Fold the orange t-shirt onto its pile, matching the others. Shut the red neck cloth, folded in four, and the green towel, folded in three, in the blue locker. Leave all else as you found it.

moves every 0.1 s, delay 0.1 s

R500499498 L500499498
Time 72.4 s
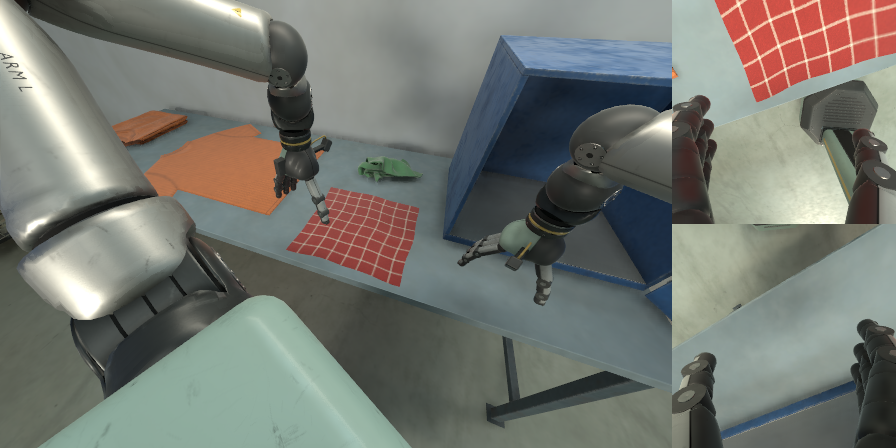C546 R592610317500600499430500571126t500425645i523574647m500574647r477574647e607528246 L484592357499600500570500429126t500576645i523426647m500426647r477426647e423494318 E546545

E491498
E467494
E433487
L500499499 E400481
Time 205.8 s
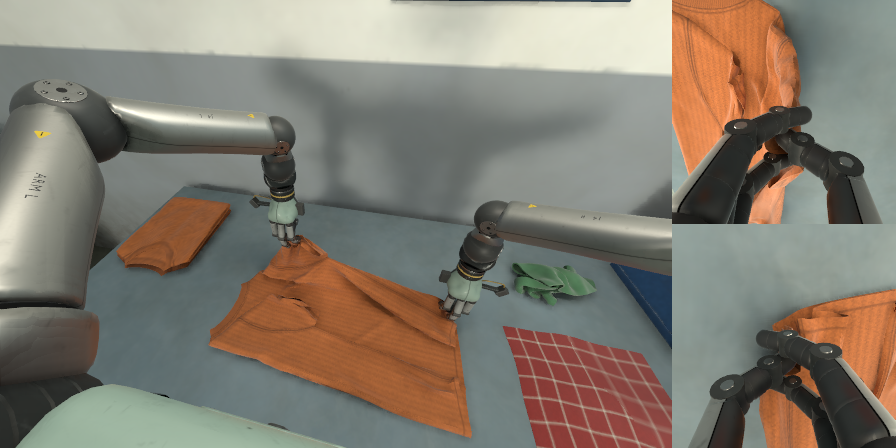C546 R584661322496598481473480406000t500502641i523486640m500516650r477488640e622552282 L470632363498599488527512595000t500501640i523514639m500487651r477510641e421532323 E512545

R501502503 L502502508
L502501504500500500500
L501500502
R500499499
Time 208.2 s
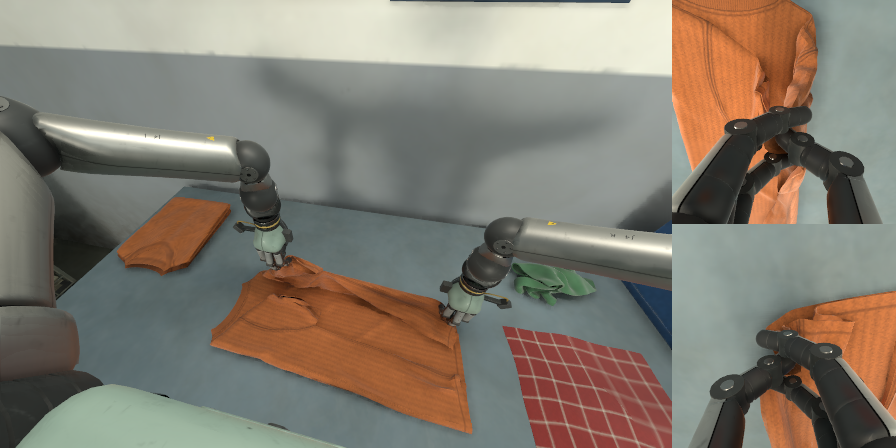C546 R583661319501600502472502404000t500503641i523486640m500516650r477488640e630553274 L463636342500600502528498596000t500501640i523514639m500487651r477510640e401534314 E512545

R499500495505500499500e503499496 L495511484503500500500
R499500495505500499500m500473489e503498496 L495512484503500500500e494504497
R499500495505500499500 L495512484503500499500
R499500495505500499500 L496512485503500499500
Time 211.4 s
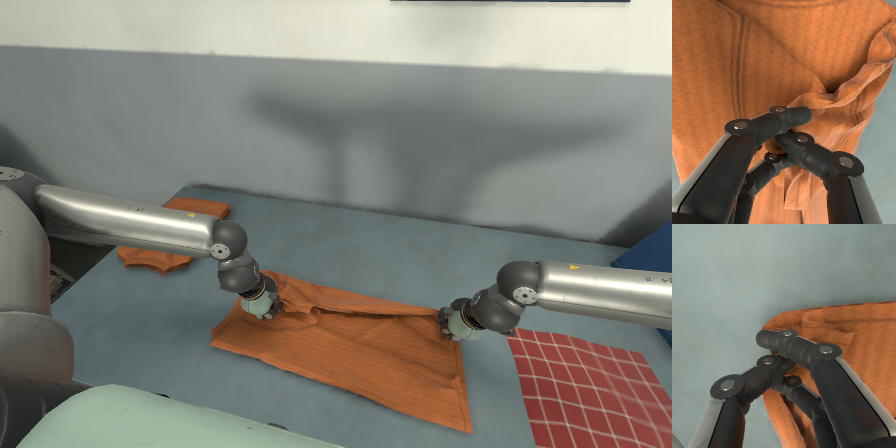C546 R581664313507595530473531409000t500503641i523486640m500516650r477488640e636556266 L457660322504598518527482594000t500501640i523514639m500487651r477511640e390554308 E512545

R499501497506500499500 L500504497502500500500
R500501496507500499500 L500504497503500499500
R499502496507500499500 L499504496503500499500
R499501496507500499500 L499504496502500499500
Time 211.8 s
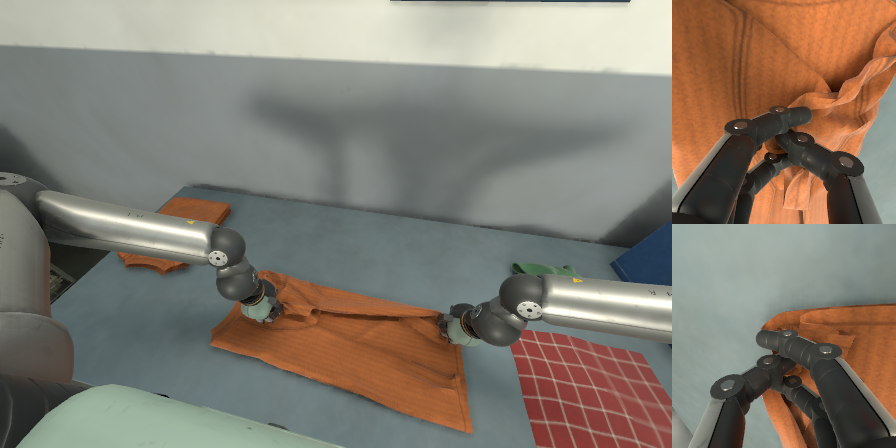C546 R581664312508592540474540412000t500503641i523486640m500516650r477488640e637558263 L457662321504598521527478594000t500501640i523514639m500487651r477511640e389555308 E512545

R499501496506500499500 L499504496502500499500
R500501496505500499500 L499503497502500500500
R500500497503500499500 L499502498502500500500
R500500498502500499500e501506497 L500501498
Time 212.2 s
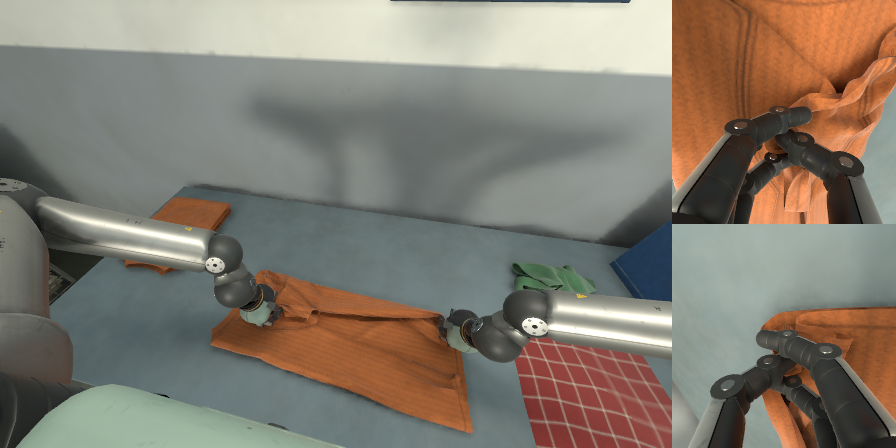C546 R581665312509589545475546415000t500503641i523486640m500516650r477488640e638560261 L457664321505597524527476593000t500501640i523514639m500487651r477511640e388557307 E512545

hold
L500500499
hold
hold
hold
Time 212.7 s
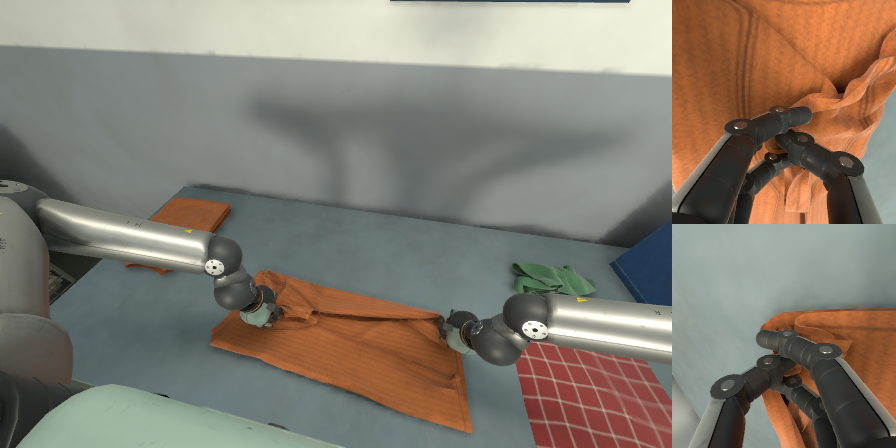C546 R581665312510588546475546415000t500503641i523486640m500516650r477488640e639562260 L457664321505597524527476593000t500501640i523514639m500487651r477511640e388557307 E512545

R500499499t500512491i500505501m500477490r500504501 Lt500488493i500495502m500524489r500496501
R500498499499500501500t500492500i500516504m500493495r500521506 L500498499499500500500t500506501i500479507m500505495r500482505
R500498499498500501500t500471504i500536507m500510497r500534507 Lt500526504i500466507m500490496r500469506
R500498499497500501500t500466504i500538506m500514497r500536505 L500498499498500500500t500529505i500465505m500483496r500467505
R500497499496500501500t500468503i500529503m500517499 L500497498498500501500t500531503m500482497
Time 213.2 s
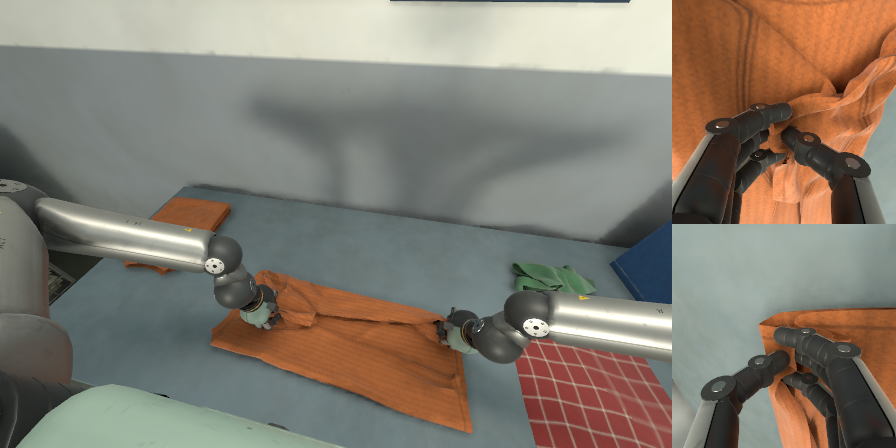C546 R581664311508590542474543414028t500479644i523520647m500524647r477521647e639561261 L457663320505598522527478594026t500521644i523481646m500477647r477481646e388557307 E512545

R500496499496500501500t500482501i500517501m500510500r500515500 L500497499498500501500t500517501i500483500m500487499r500484500
R500497499496500501500t500493500i500508500 L500497499498500500500t500508500i500491500m500494500r500491500
R500497498496500501500m500501500 L500497499498500500500
R499497499496500501500 L500497499498500501500
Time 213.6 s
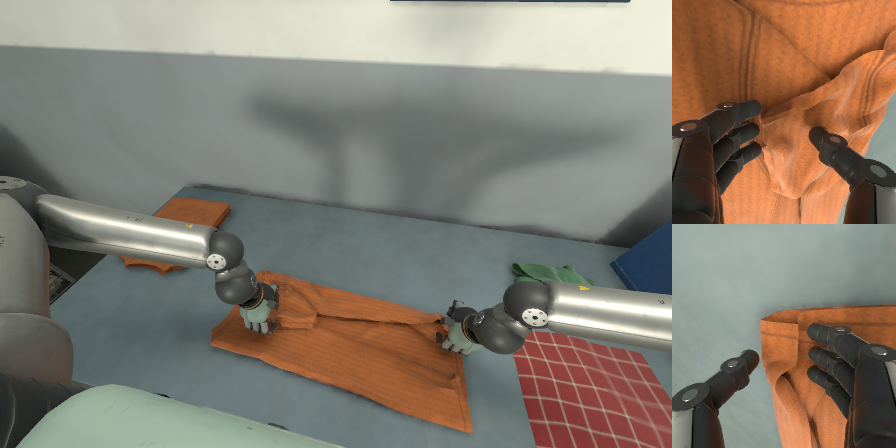C546 R581663311507592537473538411046t500467645i523531647m500531647r477530647e638559262 L457662320504598519527481594047t500533645i523470646m500469646r477470646e388556307 E512545

R499497499497500501500
R500498499498500500500 L500499499499500500500m500501500
L500499499499500500500
R500499499499500500500
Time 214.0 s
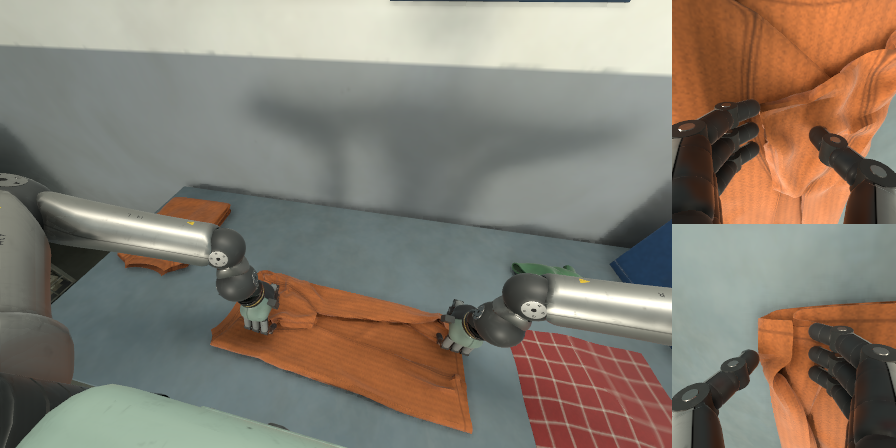C546 R581663311507594534473534410046t500467645i523531647m500531647r477531647e638558263 L457662320504598517528483595046t500533645i523470646m500469647r477469647e389555308 E512545

L500499499
hold
hold
R500496499499500500500 L500496499499500500500
R501492499497500501500 L499492499497500500500
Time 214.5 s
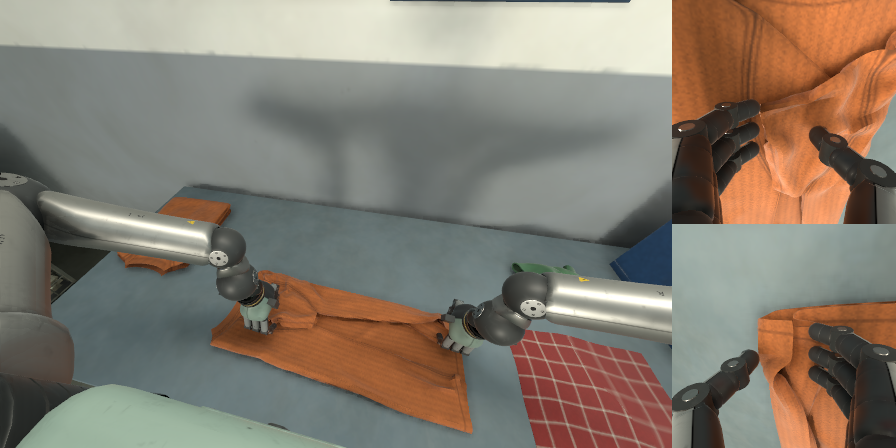C546 R581662311506594533473533410046t500467645i523531647m500531647r477531647e638557263 L457661320503599516528483595046t500533645i523470646m500469647r477469647e389555308 E512545

R501488499494500502500 L498488500496500501500
R502485499491500502500 L498485500495500502500
R503483499490500502500 L498482500494500502500
R503481499489500502500 L498480500493500501500
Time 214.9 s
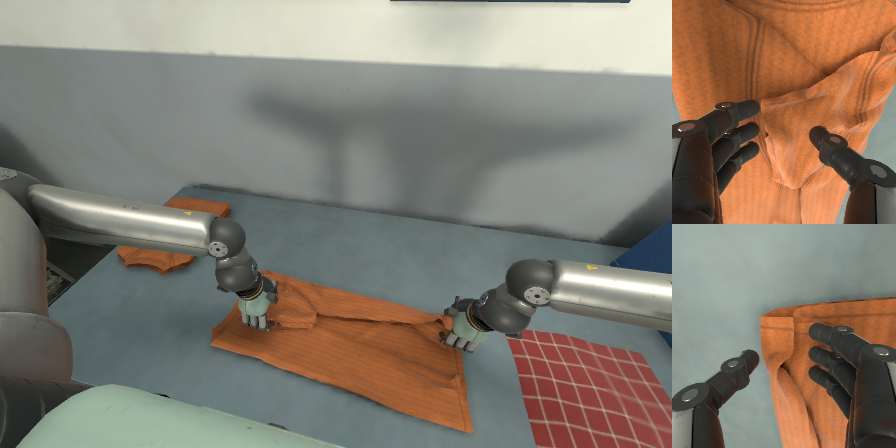C546 R582657310504598522472522406046t500467645i523531647m500531647r477531647e638553263 L456655320502600509528491596046t500533645i523470646m500469647r477469647e389551308 E512545

R503482499489500501500 L498481500493500501500
R502485499491500501500 L498486500495500501500
R501490499494500501500 L498490500497501501500
R500493499497500501500 L499493499498500501500
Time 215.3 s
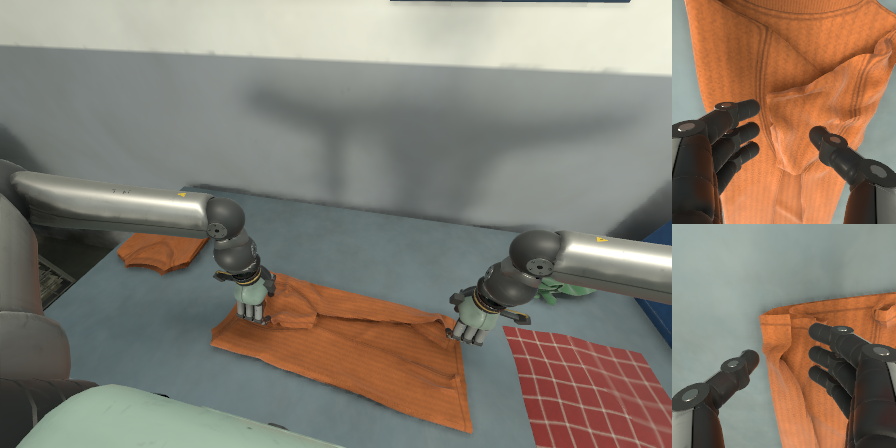C546 R583651310502600509472509405046t500467645i523531647m500531647r477531647e636548265 L455649320501600502528498596046t500533645i523470646m500469647r477469647e389548308 E512545

R500496499
R501498499499500500500 L500498499499500500500
Le501496501
hold
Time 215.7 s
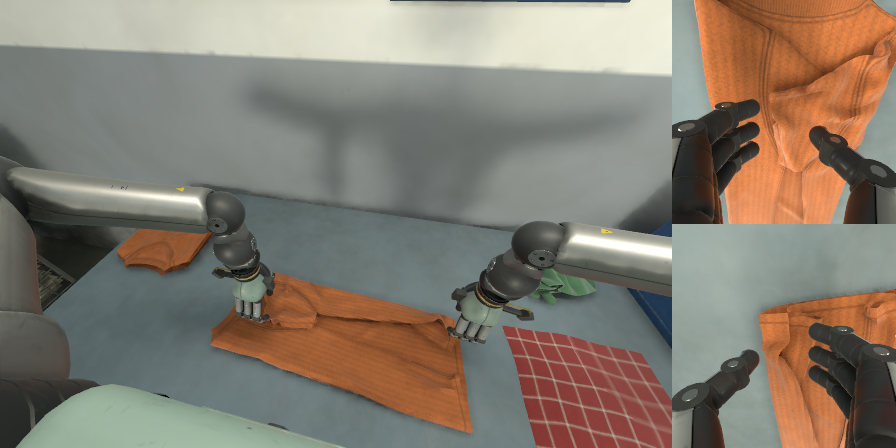C546 R583649310501600507472507404046t500467645i523531647m500531647r477531647e636548265 L455648320500600499528500596046t500533645i523470646m500469647r477469647e389547308 E512545

hold
hold
B498496502
B491486508
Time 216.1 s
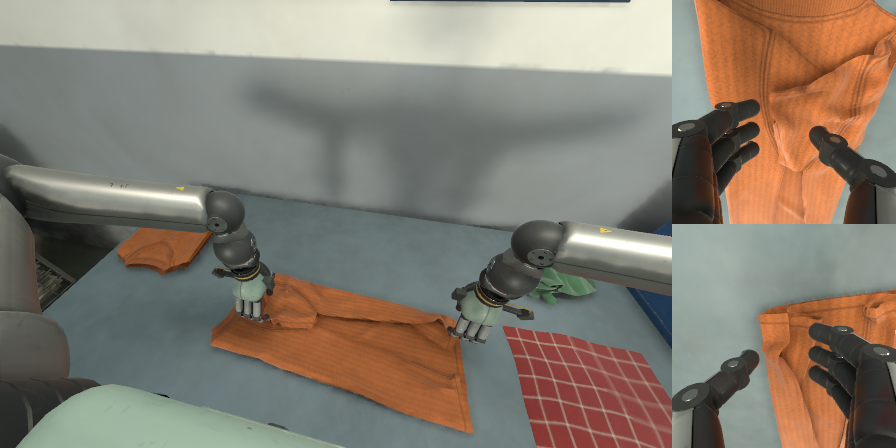C546 R583649310501600507472507404046t500467645i523531647m500531647r477531647e637548265 L455648320500600499528500596046t500533645i523470646m500469647r477469647e390546307 E512545

B483473516
B476462522
B473457524
B474459523
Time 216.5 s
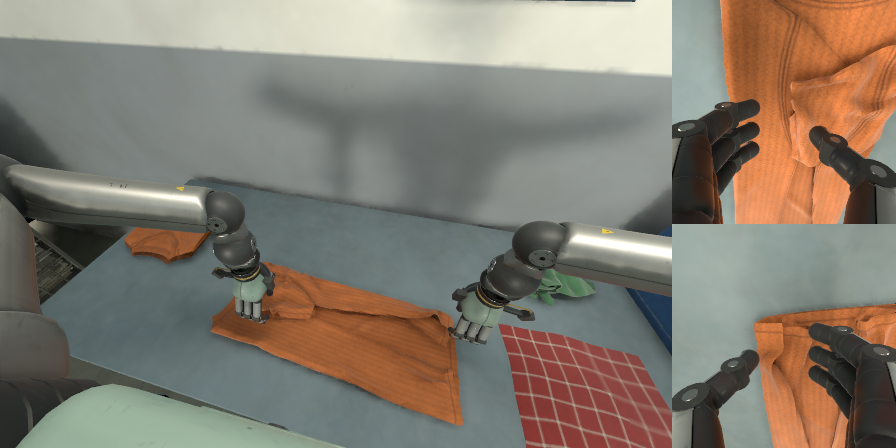C546 R583649310501600507472507404046t500467645i523531647m500531647r477531647e637548265 L456648320500600500528500596046t500533645i523470646m500469647r477469647e390546308 E512545

B479466520
L498502503500500500500 B487478513
hold
L496502503
